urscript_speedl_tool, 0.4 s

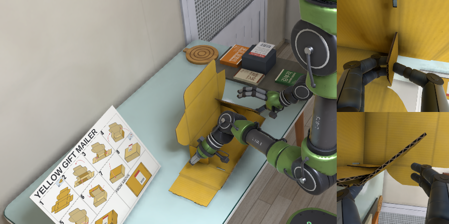R 144 998 1174, -97 7 23, -11 -98 -14, 84, tips 0 -57 145, 12 44 147, -12 45 147. L -48 1073 998, -37 79 50, -65 16 -74, 0, tips 0 6 127, 12 -7 129, -12 -7 129. Base. Camera 1114, -9 65 76, 99 14 0

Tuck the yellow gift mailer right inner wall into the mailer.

speedl(in_tool([0.009, -0.009, -0.013, -0.02, -0.19, -0.04]), a=5) # right
rq_move(109) # right
set_thumb([0.000, 0.009, -0.001]) # right
set_index([0.000, 0.000, 0.000]) # right
set_middle([0.000, 0.000, 0.000]) # right
speedl(in_tool([0.000, 0.000, 0.000, 0.00, 0.00, 0.00]), a=5) # left
rq_move(255) # left
set_thumb([0.000, 0.000, 0.000]) # left
set_index([0.000, 0.000, 0.000]) # left
set_middle([0.000, 0.000, 0.000]) # left
set_base([0.000, 0.000, 0.000])
